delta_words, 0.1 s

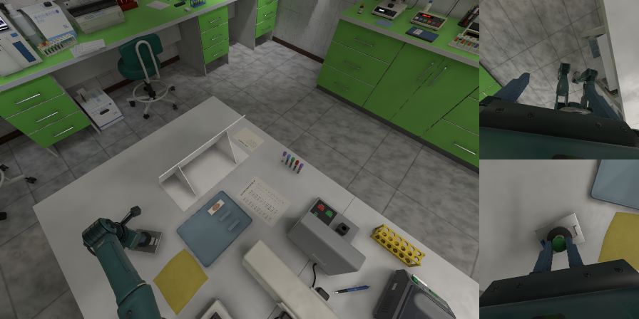R -364 772 163, 5 99 15, 95 0 -33, 26. L -937 546 -29, 0 100 0, 99 0 10, 110. Base. Camera 860, 1 84 55, 100 -1 0

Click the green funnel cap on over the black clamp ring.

R right 1 away 1 open 16 L right 0 B500500500
